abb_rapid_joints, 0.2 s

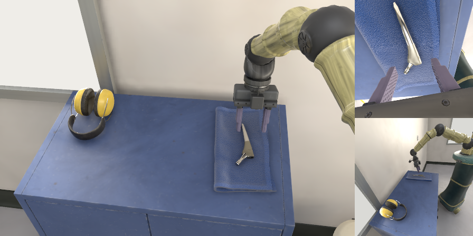R joints 20 62 -4 71 12 62 10, 594 -181 88, -17 20 -96, -63 -78 -5, 59. Torso joints 826. Camera 110 374 811, 61 -39 -69, -58 -81 -5
MoveAbsJ [19.8,61.9,-3.5,70.7,11.6,61.8,9.8], vmax, fine, tool0;
g_MoveTo 59.1;
Set_torso [826.4];

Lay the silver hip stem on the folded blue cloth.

MoveAbsJ [19.7,53.9,-3.6,79.8,11.5,60.7,9.4], vmax, fine, tool0;
g_MoveTo 74.1;
